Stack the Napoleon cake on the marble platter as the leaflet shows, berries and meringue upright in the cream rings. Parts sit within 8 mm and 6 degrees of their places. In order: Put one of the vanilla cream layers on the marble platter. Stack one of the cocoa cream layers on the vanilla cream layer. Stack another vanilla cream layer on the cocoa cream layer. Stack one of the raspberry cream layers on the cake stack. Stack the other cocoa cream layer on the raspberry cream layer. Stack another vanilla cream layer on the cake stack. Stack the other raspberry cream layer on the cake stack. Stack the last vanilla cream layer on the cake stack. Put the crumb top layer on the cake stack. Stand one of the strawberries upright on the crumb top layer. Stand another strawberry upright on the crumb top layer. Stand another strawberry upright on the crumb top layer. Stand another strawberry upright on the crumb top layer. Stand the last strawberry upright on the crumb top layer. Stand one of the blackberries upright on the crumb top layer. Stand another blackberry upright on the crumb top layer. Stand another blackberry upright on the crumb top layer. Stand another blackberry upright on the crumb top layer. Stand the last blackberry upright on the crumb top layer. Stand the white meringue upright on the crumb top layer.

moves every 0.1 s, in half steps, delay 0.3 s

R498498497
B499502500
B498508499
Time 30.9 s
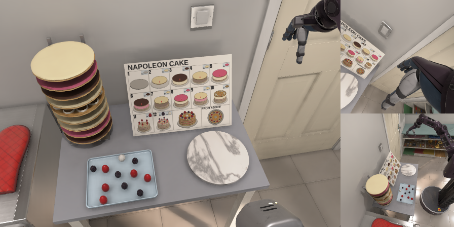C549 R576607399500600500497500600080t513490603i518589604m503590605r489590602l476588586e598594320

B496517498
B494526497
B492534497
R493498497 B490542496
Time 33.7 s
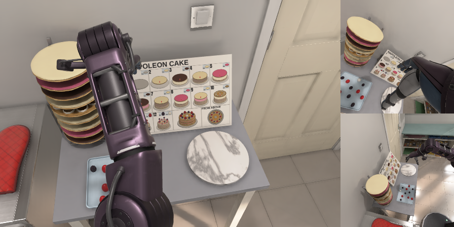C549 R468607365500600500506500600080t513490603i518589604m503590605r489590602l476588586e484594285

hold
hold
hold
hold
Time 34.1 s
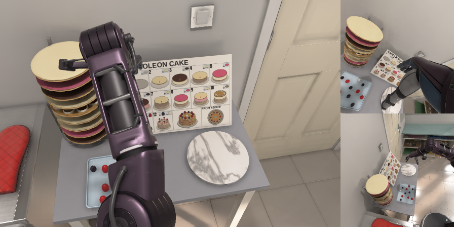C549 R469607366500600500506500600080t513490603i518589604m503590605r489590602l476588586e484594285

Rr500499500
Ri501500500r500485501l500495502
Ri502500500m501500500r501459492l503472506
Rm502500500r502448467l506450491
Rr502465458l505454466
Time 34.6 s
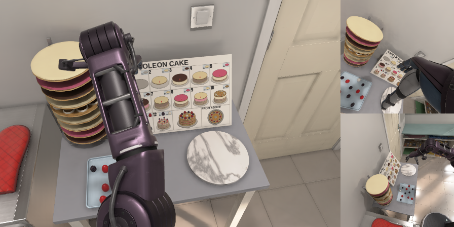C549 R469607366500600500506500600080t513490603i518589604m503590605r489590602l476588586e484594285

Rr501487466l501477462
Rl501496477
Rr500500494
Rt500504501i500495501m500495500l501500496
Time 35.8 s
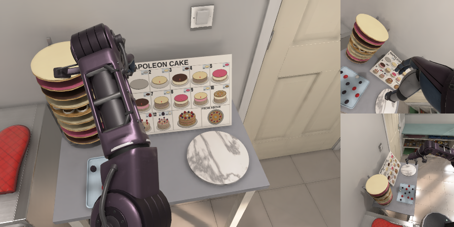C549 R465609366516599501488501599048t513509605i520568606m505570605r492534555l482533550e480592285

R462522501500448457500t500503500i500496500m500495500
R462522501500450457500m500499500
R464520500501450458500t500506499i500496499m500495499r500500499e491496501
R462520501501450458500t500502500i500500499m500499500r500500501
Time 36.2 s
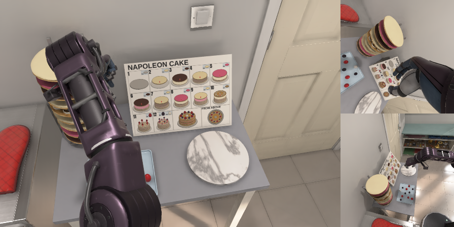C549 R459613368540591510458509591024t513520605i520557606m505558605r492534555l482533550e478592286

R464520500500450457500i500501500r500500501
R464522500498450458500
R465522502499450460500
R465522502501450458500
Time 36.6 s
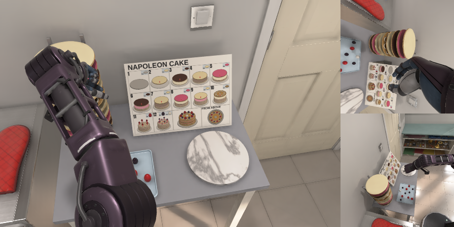C549 R453617369559575529434525570017t513524604i520554605m505555605r492534555l482533550e477592287

R464520500501448458500
R464520500500448457500
R466522499500448457500
R467522501501450458500
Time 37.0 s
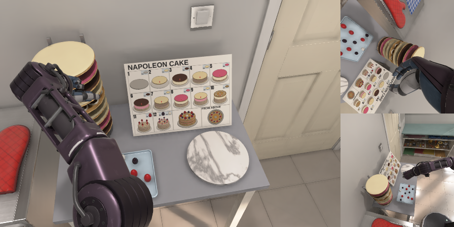C549 R445621370565554554424551541019t513523605i520556605m505555605r492534556l482533550e476593289

R466520499501448458500
R464520500501448458500
R466520499502450460500e496502505
R467522501502448460500e498502504
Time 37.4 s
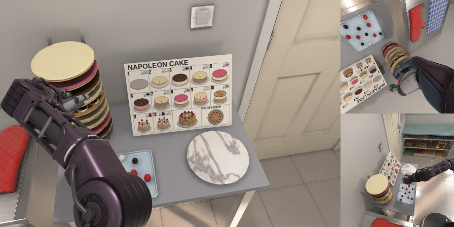C549 R439625372556537574431570517019t513523605i520556605m505555605r492534556l482533550e475594290

R467520501504448459500
R467520501504448459500
R465520502505448461500
R464520504505448461500
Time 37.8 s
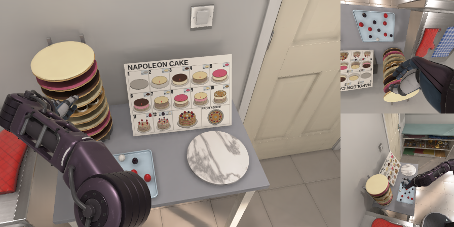C549 R432629373534523591453588496019t513523605i520556605m505555605r492534556l482533550e475595291

R467518522504454463500
R468514545503462469500
R472508567502474482500e460526534
R474504577501484490500
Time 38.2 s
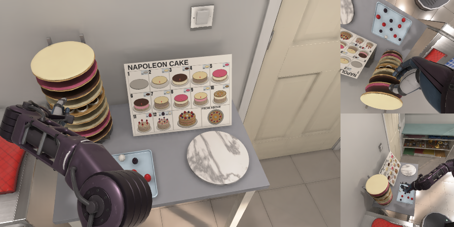C549 R424633374504515599483598486019t513523605i520556605m505555605r492534556l482533550e475598293

R483500564501494494500
R489500541
R495498518
hold
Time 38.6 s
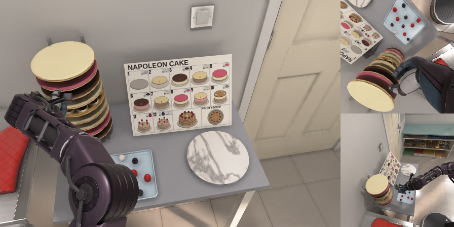C549 R418635386485515598501599486019t513523605i520556605m505555605r492534556l482533550e468603300

hold
hold
hold
hold
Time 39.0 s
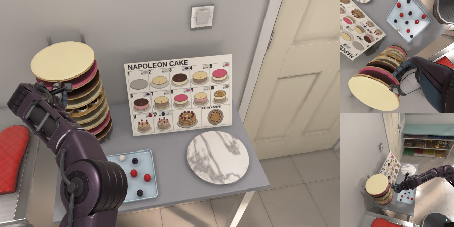C549 R417635392485514598502599486019t513523605i520556605m505555605r492534556l482533550e464606303

R496498498
R495496496
hold
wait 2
R494500506
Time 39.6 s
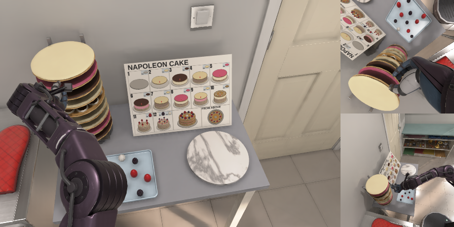C549 R417635392485514598502599486019t513523605i520556605m505555605r492534556l482533550e463606303

R491500516
R489502527
R489502534
R488500537
R491498533
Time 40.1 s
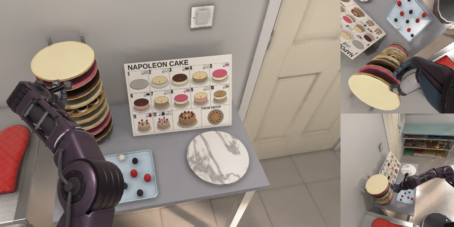C549 R416635394485514598502599486019t513523605i520556605m505555605r492534556l482533550e462607304

R493498526
R494498521503500501500
R496498512
hold
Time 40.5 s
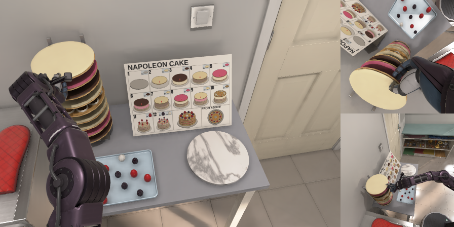C549 R414635403485515598502599486019t513523605i520556605m505555605r492534556l482533550e453613308

hold
Rt500505500i500495500m500495500
hold
Rt500505500i500494500m500494500
Rt500505500i500494500m500494500
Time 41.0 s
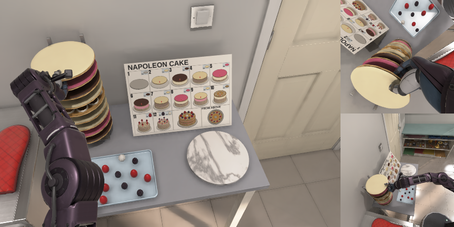C549 R414635404485514598502599487019t513523605i520556605m505555605r492534556l482533550e451614309

Rt500505500i500494500m500494500
Rt500502499i500498499m500498499r500500499
Rt500507497i499497498m500497497
Rt501512496i499495498m500495497r500500497l500500498
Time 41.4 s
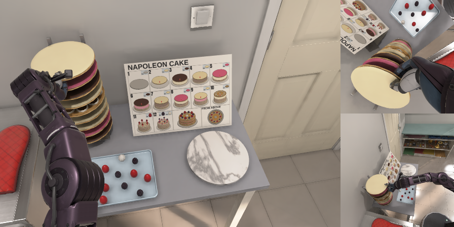C549 R414635404485514598502599487008t513529605i520549606m505549606r492534556l482533550e451614309

R498498494i499495498l501500498
R500498486503500501500t501510497i499494498r500500497l501500498
R502498474506500501500m499494497l501500498e533474488
R506494455508500502500r500500498l500500498
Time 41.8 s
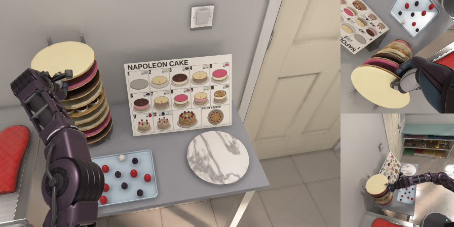C549 R414635404485514598502599487006t513530604i520548605m506548605r492534555l482533549e451614309

R508488440511500502500r500500498l500500498
R510476428514500503500
R509466424518500502500i499495498m500495498r500500498l500501498
R510460421521500503500e550448450
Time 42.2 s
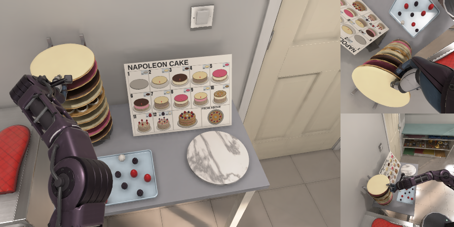C549 R415635400485510598502600490005t513531604i520548605m505548605r492534552l483533546e458609306

R509460417519500504500e548452446
R511466408514500503500t501511496i499496499m500496499r500501498l500501499e548460446
R516476401508500502500e548468446
R522488396e550474445
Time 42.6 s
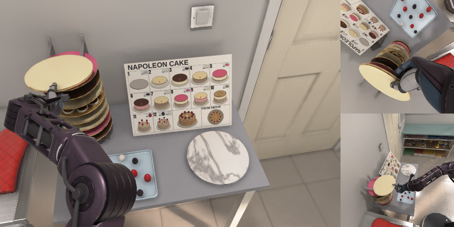C549 R417629385485497599500600503005t513530605i520547605m505547605r492533549l482533544e470599297

R531502402502502499500
R548526427502508499500
R565546457502512499500m499496498r500501499l500501499
R579564481500516500500
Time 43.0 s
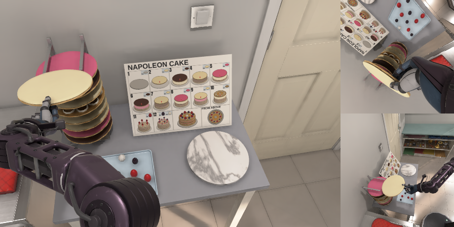C549 R421624365485490598498599510006t513529605i520547605m506548605r492534548l482534543e480592285

R583570495500516500500
R585574498500516500500
R585572498500516500500e562566499
R587572497500518500500e562572495
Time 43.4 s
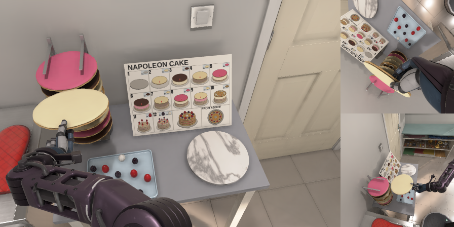C549 R434632354492489599499599511006t513529605i520547605m505548605r492535547l482535542e491595280

R587574497500516500500e557572488
R587574497502516499500e557580484
R586572496502516499500e555582478
R587574497502516499500e550584471
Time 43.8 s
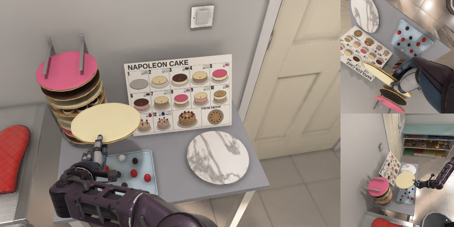C549 R455650354505490599500599510006t513529605i520547605m505548605r492535547l482535542e506611279

R587572497502516499500e544582466
R587574497500518500500e539582464
R586572496500516500500e531570463
R587572497502514499500e527560458
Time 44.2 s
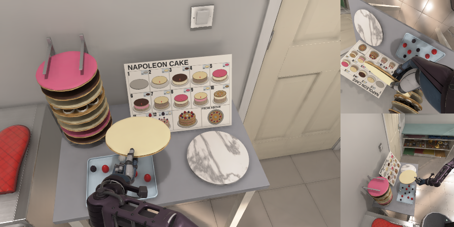C549 R471663354514490598501599510006t513529605i520547605m505548605r492535547l482535542e514624275

R587572497502512499500
R589574496500512500500
R587572497500510500500
R589572496502508499500
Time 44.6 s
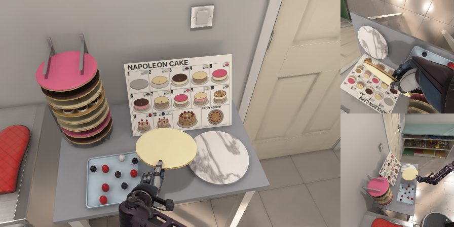C549 R490679353525490596502599510006t513529605i520547605m505548605r492535547l482535542e521638267

R587572497502506499500
R582568496500506500500
R573560497500506500500
R552542499
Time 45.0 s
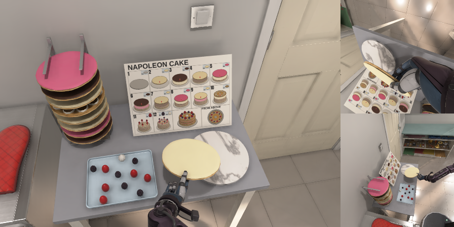C549 R512696353533489594504599510006t513529605i520547605m505548605r492535547l482535542e524647260

R532526498
R513510498
hold
hold
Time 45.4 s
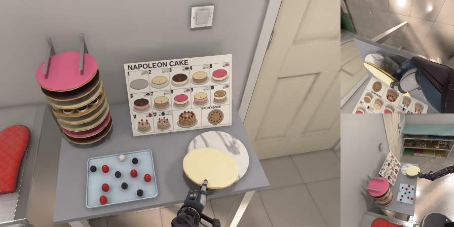C549 R525707352536490593504599509006t513529605i520547605m505548605r492535547l482535542e524650260

hold
R497496499502502499500
R497498499
R497502499498500501500
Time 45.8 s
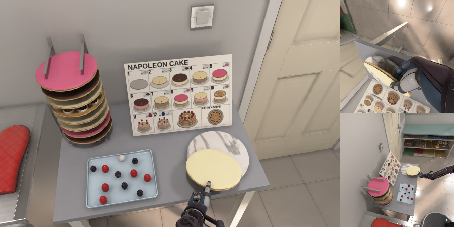C549 R527709352536490593504599509006t513529605i520547605m505548605r492535547l482535542e524650260

R497506499495500503500
R498514497487500506500
R498524497478500507500e497500507
R497532495471500510500e497500509
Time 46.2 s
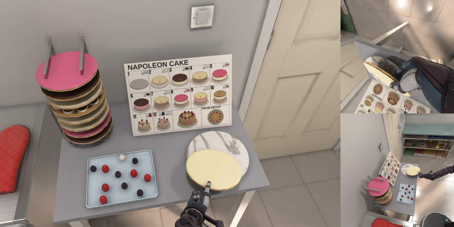C549 R527709352536491593504600509006t513529605i520547605m505548605r492535547l482535542e524650260

R497536495467500512500t502512496m500497499r499501500e493498519
R499532498466500513500e493492522
R500526500466500513500e491492526
R499522503467500512500t501509497i499493497m500494498e491496523
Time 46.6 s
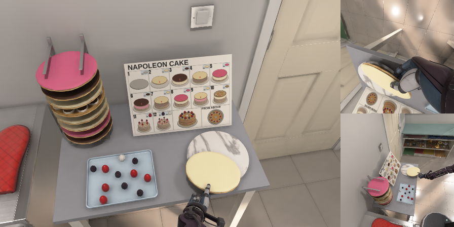C549 R526716351536509593497600491005t513530604i520548605m505548605r492535547l482535542e523650263

R497518502473500511500e489498524
R498512501478500507500e492504517
R497506499486500504500t500505498i499494498m499495497
R497504499492500503500t500502499i499498499m500498499
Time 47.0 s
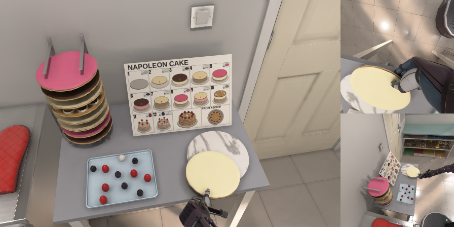C549 R527722351535531589489595471004t513533604i520549606m506550606r491536547l482535542e522649267

Rt500499500i500501500m500501500
Rt500497501i500503500m500503500
Rt500494501i500504500m500505500
Rt500492501i499504500m500505499r500499504l500499503
